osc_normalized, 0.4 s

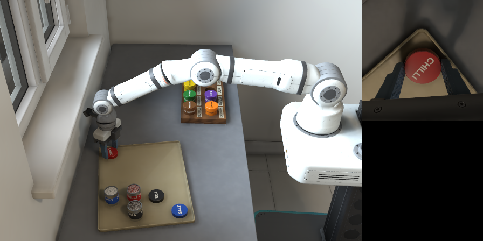R 798 22 25, 0 -2 -100, -40 -92 2, 52. Base. Camera 449 1318 1196, 5 -79 -62, -100 -7 0

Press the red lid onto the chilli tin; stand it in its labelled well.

[-0.004, -0.013, 0.046, 0.005, 0.001, -0.001, -0.20, 0.000, 0.000, 0.000]
